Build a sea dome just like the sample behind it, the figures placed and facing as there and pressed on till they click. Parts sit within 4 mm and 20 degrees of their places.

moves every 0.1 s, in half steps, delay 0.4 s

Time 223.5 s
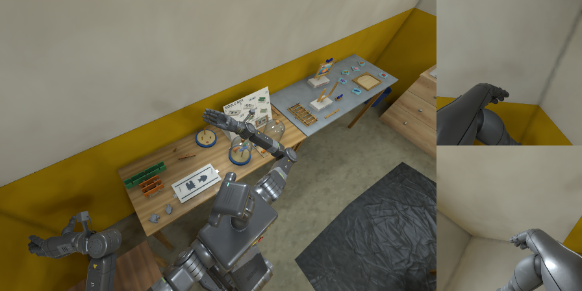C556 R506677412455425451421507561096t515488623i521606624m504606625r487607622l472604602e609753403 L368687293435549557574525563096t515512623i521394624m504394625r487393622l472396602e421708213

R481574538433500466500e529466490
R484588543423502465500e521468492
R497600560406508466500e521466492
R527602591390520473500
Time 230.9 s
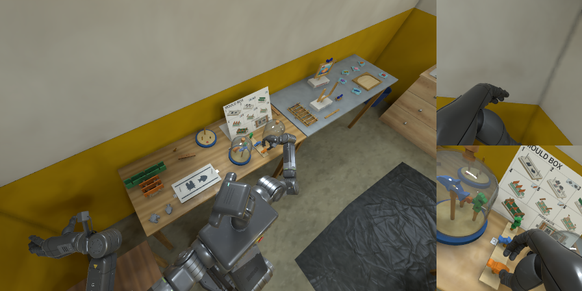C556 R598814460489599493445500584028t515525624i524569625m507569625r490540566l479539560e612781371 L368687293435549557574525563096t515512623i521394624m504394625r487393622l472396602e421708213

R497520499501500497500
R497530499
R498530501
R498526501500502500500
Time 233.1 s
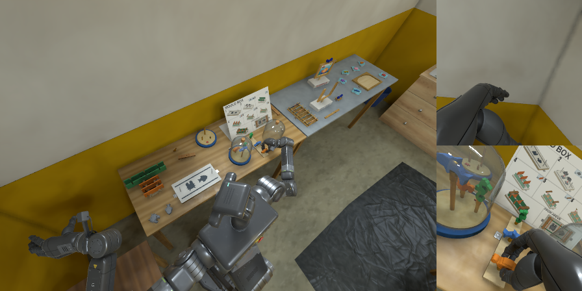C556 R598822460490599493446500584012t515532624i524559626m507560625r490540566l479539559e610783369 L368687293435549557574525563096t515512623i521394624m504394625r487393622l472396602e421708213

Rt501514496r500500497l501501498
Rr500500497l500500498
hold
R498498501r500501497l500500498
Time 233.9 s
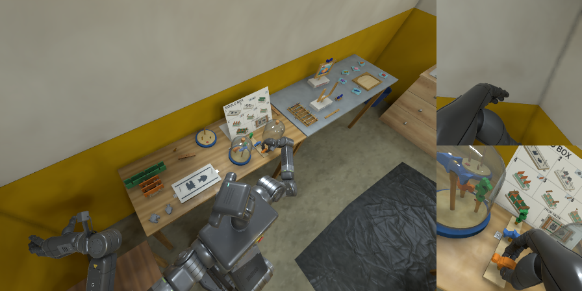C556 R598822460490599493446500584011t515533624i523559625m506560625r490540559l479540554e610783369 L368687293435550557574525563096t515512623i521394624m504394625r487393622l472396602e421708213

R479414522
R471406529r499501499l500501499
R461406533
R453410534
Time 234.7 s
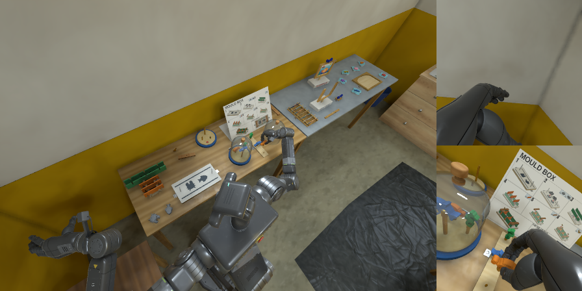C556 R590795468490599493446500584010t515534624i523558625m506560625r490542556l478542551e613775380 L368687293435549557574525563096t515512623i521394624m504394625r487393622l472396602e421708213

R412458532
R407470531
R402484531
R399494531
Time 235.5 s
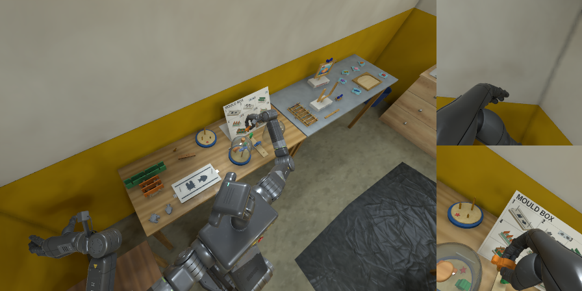C556 R558778480490599493446501584010t515534624i523558625m506560625r490542556l478542551e602763401 L368687293435550557574525563096t515512623i521394624m504394625r487393622l472396602e421708213

R404540519
R407546517
R410552517
R412558516
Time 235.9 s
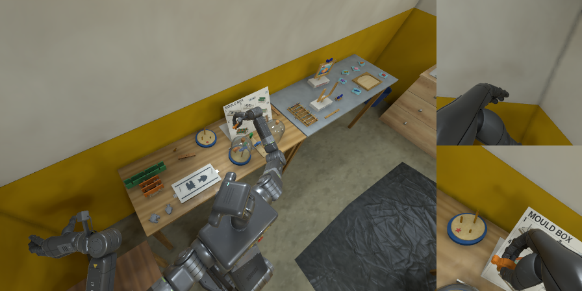C556 R535782486490599493446501584010t515534624i523558625m506560625r490542556l478542551e589765407 L368687293435550557574525563096t515512623i521394624m504394625r487393622l472396602e421708213

R417562513t500514496i499493498r500501500
R423562512
R434558510
R447550509
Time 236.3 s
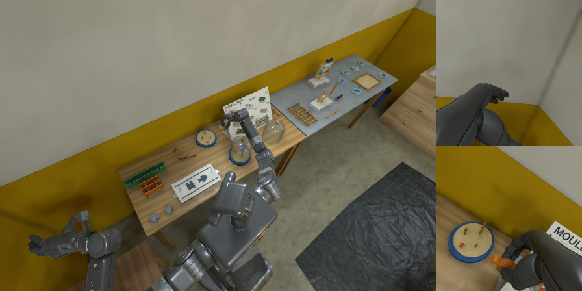C556 R518791489490599493446501584010t515534624i523558625m506560625r490542556l478542551e574767410 L368687293435550557574525563096t515512623i521394624m504394625r487393622l472396602e421708213

R465536505
R480522503
R494510501
R500502500
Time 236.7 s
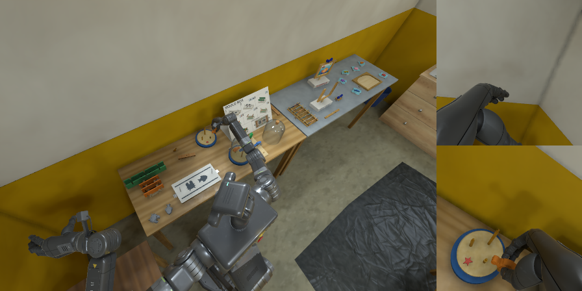C556 R502805491490599493446501584010t514534624i523558626m506560625r490543556l478542551e562768410 L368687293435550557574525563096t515512623i521394624m504394625r487393622l472396602e421708213

hold
hold
hold
hold
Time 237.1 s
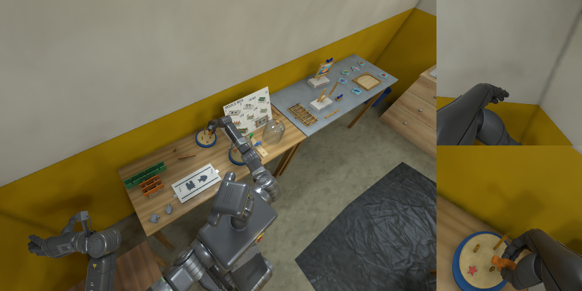C556 R499808492490599493446500584010t514534624i523558626m506560625r490543556l478542551e559768410 L368687293435550557574525563096t515512623i521394624m504394625r487393622l472396602e421708213

hold
R504498500
hold
R504498500
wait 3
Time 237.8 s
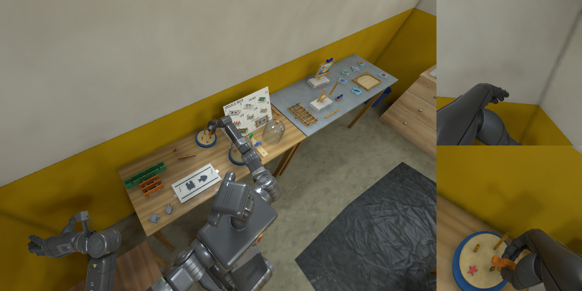C556 R499808491490599493446500584010t514534624i523558626m506560625r490543556l478542551e559768410 L368687293435550557574525563096t515512623i521394624m504394625r487393622l472396602e421708213

R496498498499508503500t502514495m499494498
R492500495498514504500
R490502495498516504500
R490500495499512503500
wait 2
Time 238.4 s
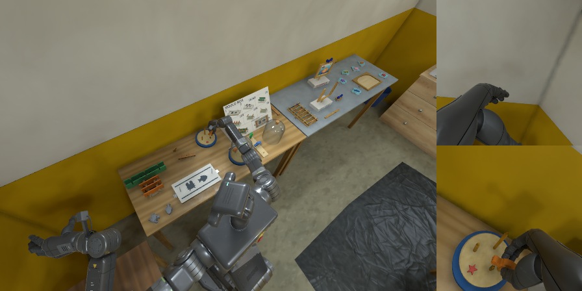C556 R499808491488599493449500586010t514534624i523558626m506560625r490543556l478542551e559769409 L368687293435550557574525563096t515512623i521394624m504394625r487393622l472396602e421708213

hold
R502502499
R502506499
R502510499
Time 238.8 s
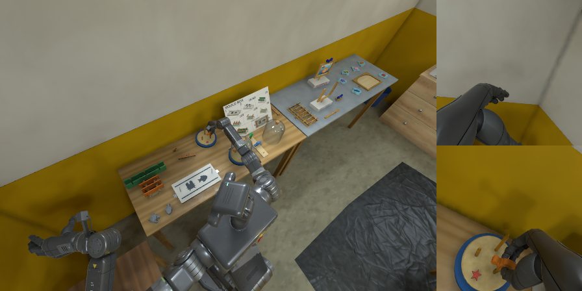C556 R497808490486599493455500589010t514534624i523558626m506560625r490543556l478542551e559770408 L368687293435550557574525563096t515512623i521394624m504394625r487393622l472396602e421708213

R501510502
R501510502
R500510500
hold
hold
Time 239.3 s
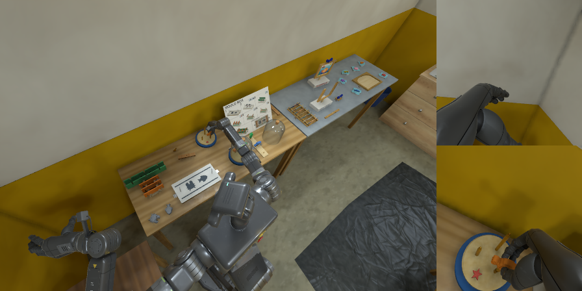C556 R497810490486599493454500589010t514534624i523558626m506560625r490543556l478542551e558770408 L368687293435550557574525563096t515512623i521394624m504394625r487393622l472396602e421708213

hold
R503504501t502516495i499492497m500492497
R503510501t503523491i498488496m500489495
R502514499t503524490i498488495m500488494
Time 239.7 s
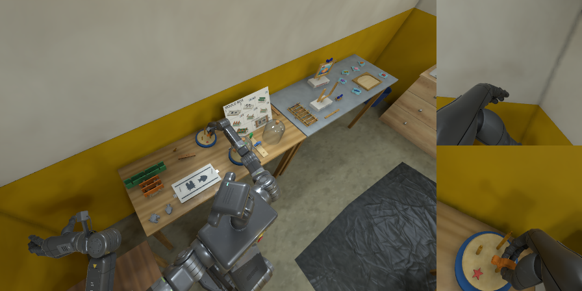C556 R497812490486599493454500589010t514534624i523558626m506560625r490543556l478542551e558771408 L368687293435550557574525563096t515512623i521394624m504394625r487393622l472396602e421708213

R502518499t503525490i498488495
R502518499
R503516501497502499500
R503508501
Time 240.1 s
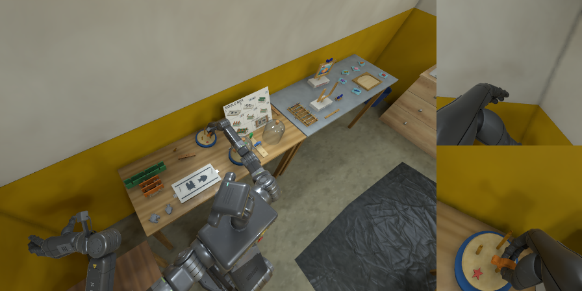C556 R497813490486599494454499589009t515534624i524558626m507559625r490543556l478542551e558771407 L368687293435550557574525563096t515512623i521394624m504394625r487393622l472396602e421708213

R503498501
R501496502
R501494502
R502492499
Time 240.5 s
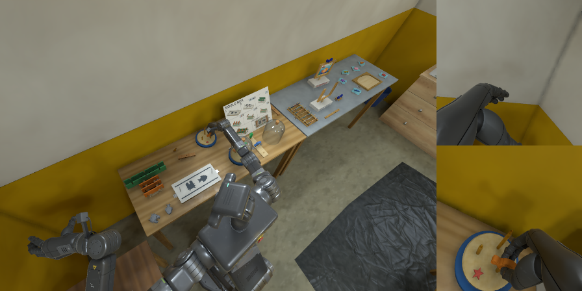C556 R497813490486599493455500589009t515535624i524558625m507559624r490543556l478542551e558771407 L368687292435550557574525563096t515512623i521394624m504394625r487393622l472396602e421708213

hold
hold
hold
R501496502
R501498502t502519493i498491497m499491496
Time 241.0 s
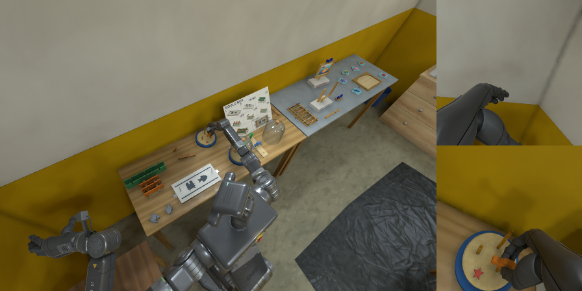C556 R497813490486599493455501589009t515534624i524558625m507559625r490543556l478542551e558771407 L368687293435550557574525563096t515512623i521394624m504394625r487393622l472396602e421708213

R502500499t501507498i499497499m499497499
Rt500499500i500501500m500501500
Rt500499500i500501500m500501500
Rt500498500i500502500m500502500
Rt500498500i500502500m500502500
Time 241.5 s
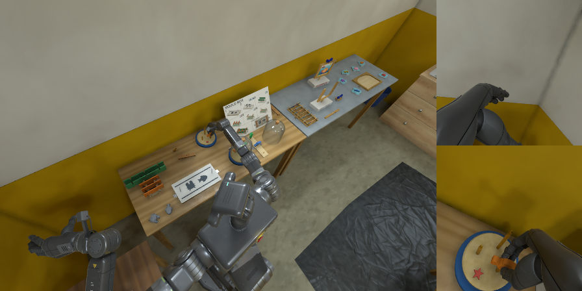C556 R497813490486599493455500589010t515534624i524558625m507560625r490543556l478542551e558771407 L368687293435550557574525563096t515512623i521394624m504394625r487393622l472396602e421708213

Rt500496500i500503500m500504500
Rt500497500i500504500m500502500r500499501l500499501
Rr500499502
Rr500498506l501498505
R500496500r500499504l501499503
